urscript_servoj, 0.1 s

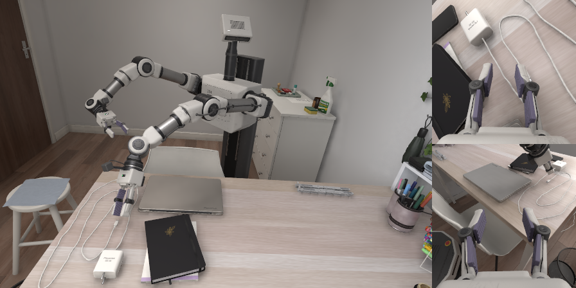R joints 115 5 65 72 -83 50, 679 -84 895, -4 96 -28, 100 4 0, 56. L joints 103 -5 38 131 38 41, 869 285 801, 59 43 -69, 19 -90 -40, 34. Torso joints 491. Camera 1125 877 1353, -68 -59 -44, -68 72 8
servoj([2.0132, 0.0829, 1.1310, 1.2540, -1.4528, 0.8805]) # right
rq_move(106) # right
servoj([1.8004, -0.0877, 0.6579, 2.2864, 0.6593, 0.7128]) # left
rq_move(164) # left
set_torso([0.491])

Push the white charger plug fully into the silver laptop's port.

servoj([1.7706, -0.0840, 0.5836, 2.3825, 0.6708, 0.7933]) # left
